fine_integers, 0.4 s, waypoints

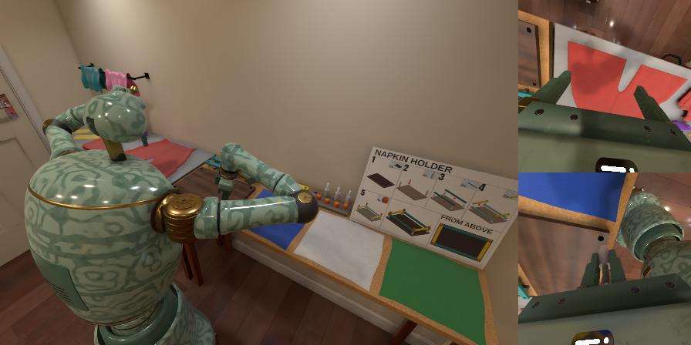R 375 -173 89, -7 20 -98, -93 -37 -1, 17. L 432 355 190, 0 0 -100, 0 100 0, 110. Base. Camera -167 -610 687, 73 39 -57, 47 -88 0
37546,-17280,8888,-24856,16898,2608,1651,43215,35517,18991,13,-31412,5,11000,0,0,0

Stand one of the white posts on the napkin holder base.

37800,-17133,7637,-24861,16929,2598,0,43223,35537,18969,15,-31414,8,11000,-1,1,1
